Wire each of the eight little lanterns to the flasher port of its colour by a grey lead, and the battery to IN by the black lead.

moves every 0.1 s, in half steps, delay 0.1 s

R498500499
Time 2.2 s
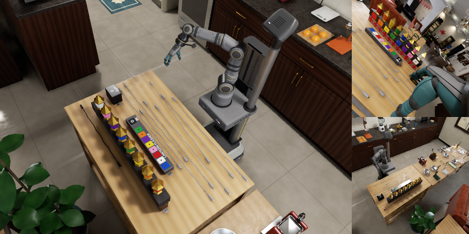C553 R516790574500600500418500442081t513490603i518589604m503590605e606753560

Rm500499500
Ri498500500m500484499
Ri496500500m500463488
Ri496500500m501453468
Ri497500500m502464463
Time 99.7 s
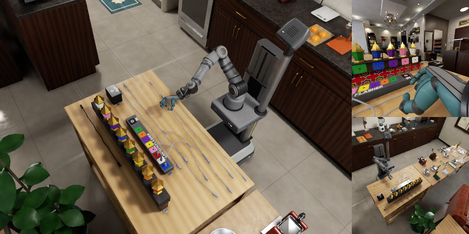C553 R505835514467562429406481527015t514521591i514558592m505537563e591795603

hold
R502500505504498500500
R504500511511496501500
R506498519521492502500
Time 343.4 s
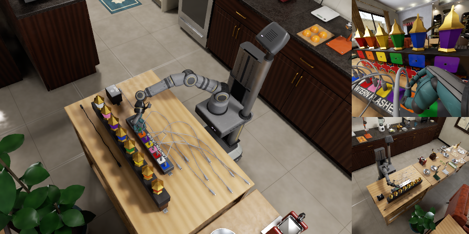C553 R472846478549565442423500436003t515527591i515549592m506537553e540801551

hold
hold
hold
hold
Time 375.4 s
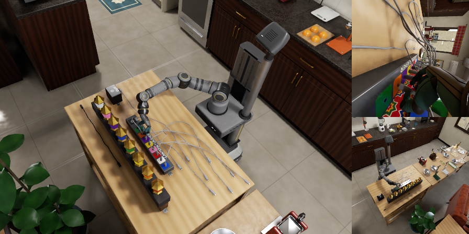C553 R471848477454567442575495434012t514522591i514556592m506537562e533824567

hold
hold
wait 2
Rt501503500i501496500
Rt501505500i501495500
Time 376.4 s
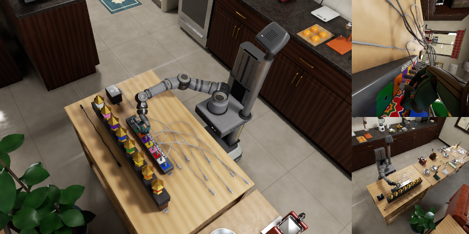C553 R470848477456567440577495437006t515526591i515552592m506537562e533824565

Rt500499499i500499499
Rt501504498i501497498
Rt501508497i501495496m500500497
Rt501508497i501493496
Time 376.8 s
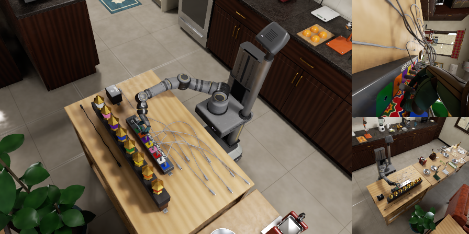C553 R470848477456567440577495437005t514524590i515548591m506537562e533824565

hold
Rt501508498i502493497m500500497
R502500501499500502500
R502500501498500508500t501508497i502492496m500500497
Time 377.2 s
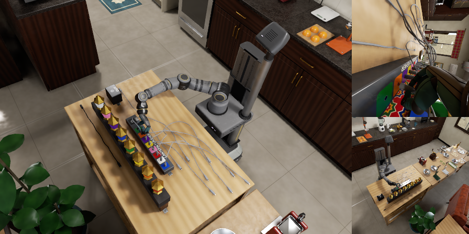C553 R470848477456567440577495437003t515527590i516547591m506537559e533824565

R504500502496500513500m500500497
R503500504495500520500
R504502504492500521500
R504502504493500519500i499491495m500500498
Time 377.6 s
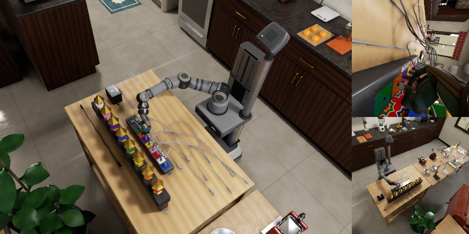C553 R471848477452563439578498437003t515527590i518548592m506537555e533824568

R503504504495500515500
hold
hold
hold
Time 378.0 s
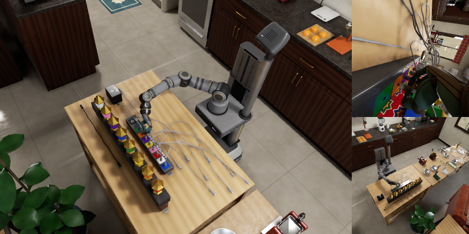C553 R472848477446556437578504437003t515527590i517548592m506537553e534825572

R496502503496500494500t501509496i500489493m500501500
R494502504490500488500t503516491i502483488
R494502504487500485500t504521487i503479483
R493502505487500485500
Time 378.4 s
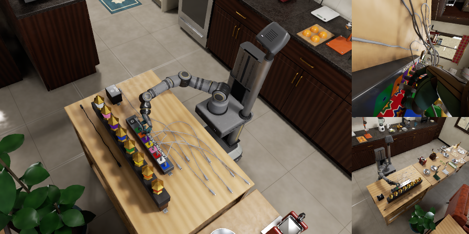C553 R472848477448556436578501437003t515528590i518548592m506538553e534826572

R495502502490500488500t504521487i505478483
R496506500490500488500i505479483
R498508499492500489500
R498512499492500489500
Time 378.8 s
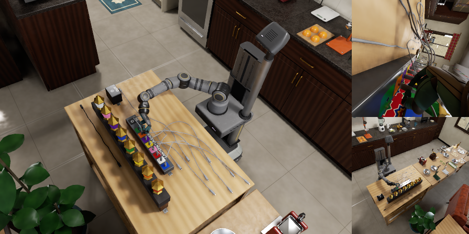C553 R471848478452555432577491437002t514528590i515547592m506538553e534829572

R498514499
R498516499
R499516497
R499518497
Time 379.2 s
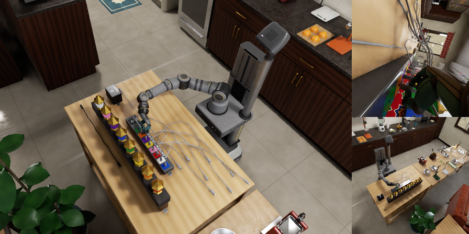C553 R471848478454555430577485438002t514528590i515547592m506538553e533831572

R499518497
hold
hold
hold
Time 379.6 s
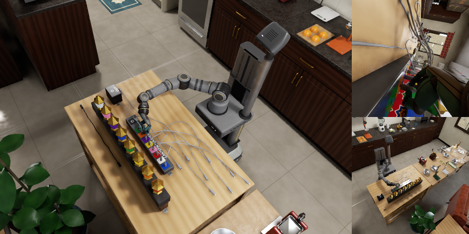C553 R471849478454555430577485438002t513528590i515548592m506538553e533832572

hold
R497514496t507524484i507476478
R498514495t507525483i507475477
hold
R499516493
R498518495
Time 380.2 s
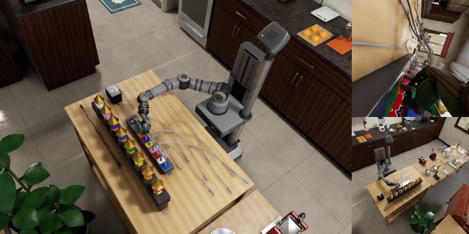C553 R471849478454555430577485438002t513528590i515548592m506538553e533832572

R498520495
hold
R499516497
R499516497
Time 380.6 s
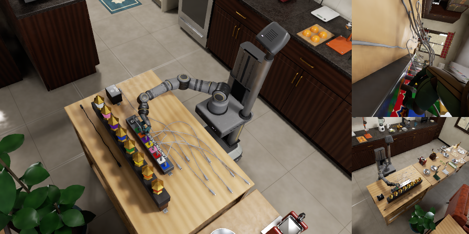C553 R471850478454555430577485438002t512528590i515547592m506538553e533832572

R499518497
hold
Rt506525481i506475478
hold
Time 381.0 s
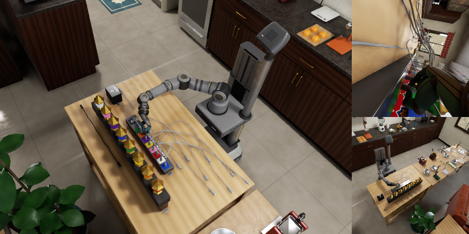C553 R471850478454555430577485438002t512529590i515548592m506538553e533832572

hold
hold
hold
R497508496t507522485i506477481m500500499
R497502496t505516491i504482488
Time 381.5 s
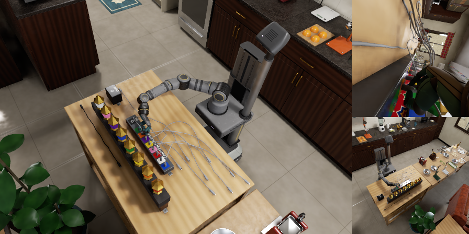C553 R471850478454555430577485438001t511529589i515548592m506538553e533832572

R497500496t501506498i501493497m500500499
Rt500499500i500501500m500500501
Rm500500501
Rt500498500i500502500
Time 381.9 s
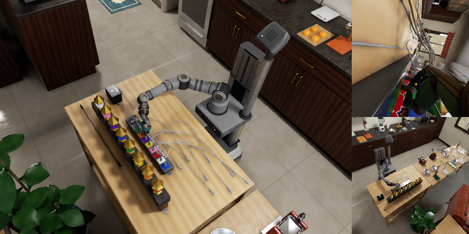C553 R471850478454555430577485438003t511528590i515549592m506538553e533832572

Rt500498500i500502500
Rt500494500i499506499m500500501
Rt502491501i499510499m500499504
Rt502495500i499507499m500498506
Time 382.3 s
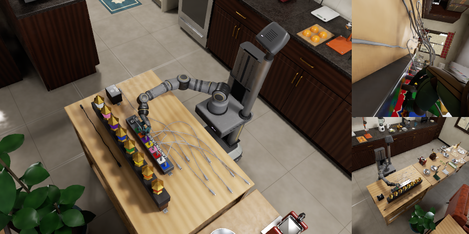C553 R471850477454555430577485438007t511526590i515552592m506538553e533832571

Rt503498501i500503500m500499506
R501498503m500500502
R509496513m500500503
R518492527m499500504
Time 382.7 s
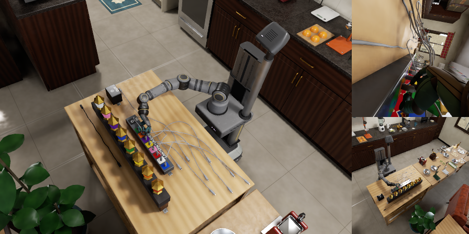C553 R471850477454555430577485438015t514520591i514558592m506537559e533832572

R531486546502500496500t500501500i500499500e516500553
R537484556505500494500t500502500i500498500
R536490554515504487500t500503499i500497499m500501500
R529498545525506481500t500502500i500498500
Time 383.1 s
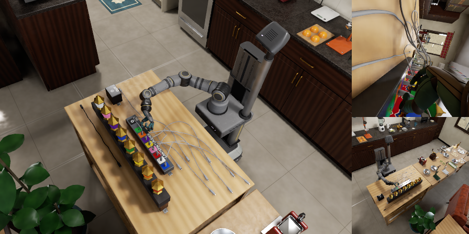C553 R476848485455557431576484437013t514521591i514557592m505536563e536831579

R523504534532508476500t500500499i500498499
R519508529536508473500t500503499i500496499m500500498
R518508527537508471500t500503500i500497500m500500501
R516510526537510471500t500501500i500498500m500499500
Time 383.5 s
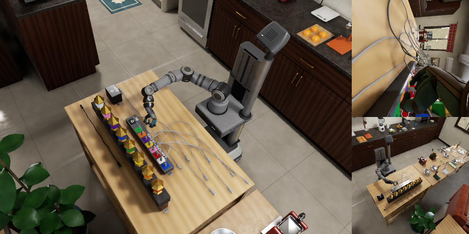C553 R480849491460571443572486432011t514523590i515555591m505537562e538824583

R515510523536510473500t500500501i500499501m500500501
R514510525536510473500t500503500i500496500
R517510524536508473500
R517510524537508471500t501504500i501495500
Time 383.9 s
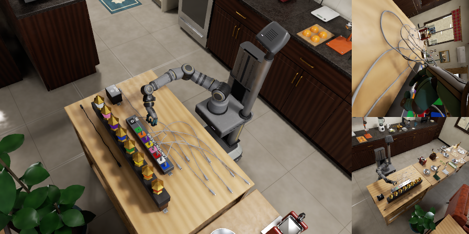C553 R483851496470587462566490425007t514525590i515553592m505536562e539816580

R516510526537508471500
R514512525536510473500t500502500i500497500
R514516522532510476500t500503500i500498500
R513522520529508478500t500503500
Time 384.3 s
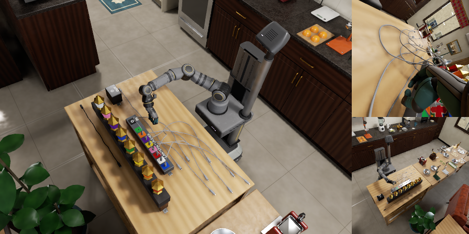C553 R486854501486598485560496420001t515529590i515548592m505537562e538812574

R509532513519504485500t500501499i500498499
R504538506511502492500t500503498i501495498m500500498
R501542503t500500499i500499500m500500501
R502540501t500503499i500497499m500500499
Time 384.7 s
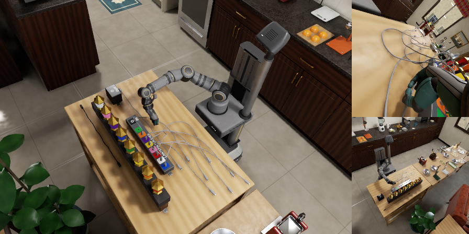C553 R488859504494600496558500418000t515532589i516545591m505537561e537812571

R514532507t500500501i500502501m500500501
R528522516m500500501e511506537
R543512526e522494551
R554504531
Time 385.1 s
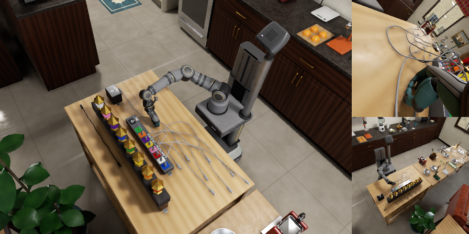C553 R491864505494600496558500418000t515532590i516546591m505536562e537813573

R563504535501500498500i499502501
R567504535
R567504535
R565504535i499502502
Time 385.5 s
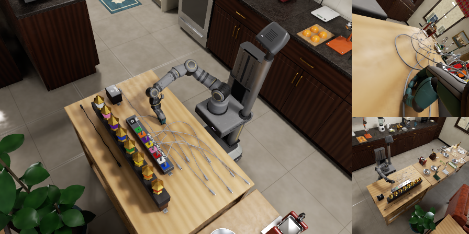C553 R499864510494600496557500418000t515532590i516546591m505536562e543810583

R565504536i499503502
R565504535t500500501
R566504537
R564500534i499503503
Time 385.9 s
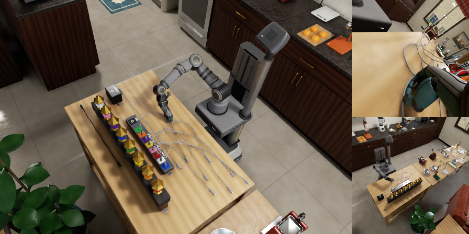C553 R512864517494600496557500418000t515532590i516546591m505536562e551806592

R549486527e541490534
R530466515
R510444503
R496430496i500499499
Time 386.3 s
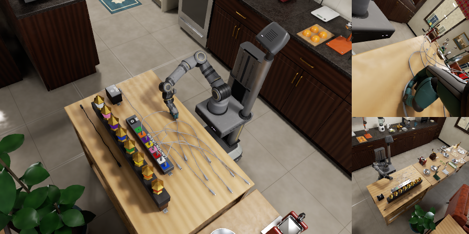C553 R519861521494600496557500418000t515532591i515549594m505536563e558804598

R490434493i500498498
R490448493
R494468495i500499499
hold
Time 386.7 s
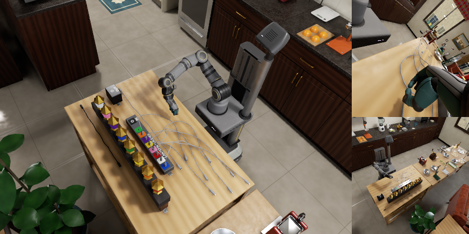C553 R518851520494600496558500418000t515532591i515547592m505536563e559801596

hold
hold
hold
hold
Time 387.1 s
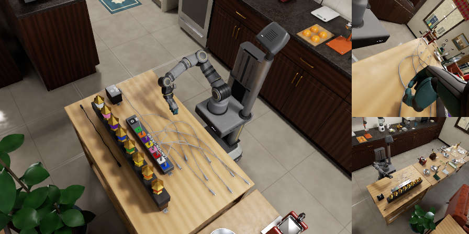C553 R518850520494600496558500418000t515532591i515547592m505536563e559800596

hold
R502484501t500498500i500502500
R505470503t500497500
R509458504t500492500i499508500
R509460504t500490500i499510500
R505472503i499508500
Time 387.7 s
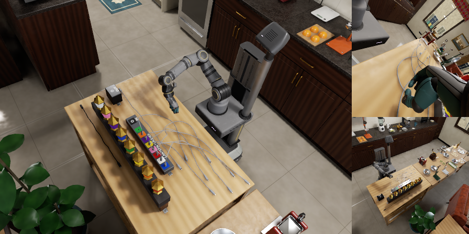C553 R519846520494600496558500418002t515529591i515550592m505536563e560799596

R502486501
hold
hold
hold
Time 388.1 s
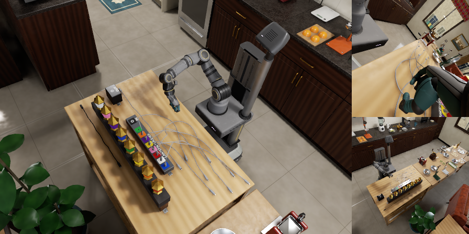C553 R520842521494600496558500418014t515521591i514558592m505536563e561798596

B500498500
B500492500
B500482500
B500472500
B500462500
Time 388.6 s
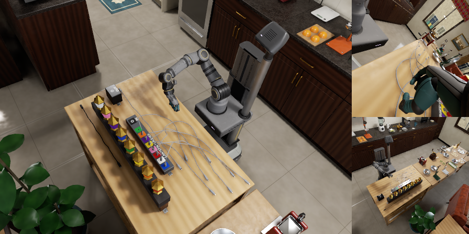C553 R519842522494600496558500418014t515521591i514558592m505536563e559798598

B500454500
B500446500
B500439500
B500433501
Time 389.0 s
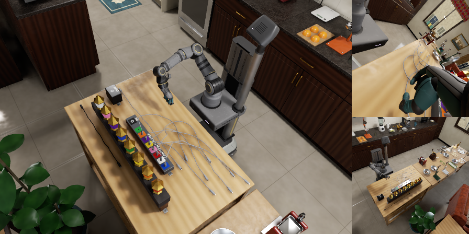C553 R508842537494600496558500418014t515521591i514558592m505536563e550798612

B500429501
B500426500
B500424500
B500424500
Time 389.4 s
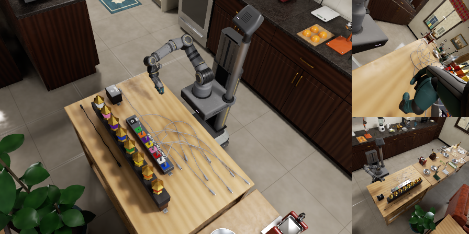C553 R492842560494600496558500418014t515521591i514558592m505536563e534798635

B500425501
B500428500
B500431500
B499436500
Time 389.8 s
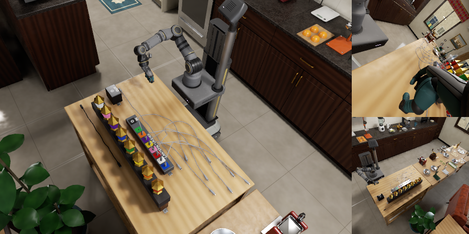C553 R475842584494600496558500418014t515521591i514558592m505536563e516798659

B499442501
B500450500
B500458500
B500467500
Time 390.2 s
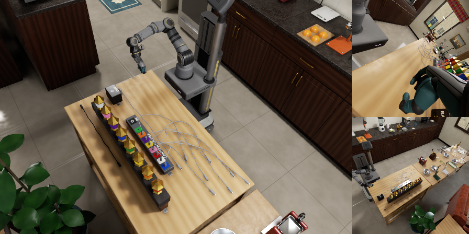C553 R461842604494600496558500418014t515521591i514558592m505536563e503798679

B500476500
B500487500
hold
hold
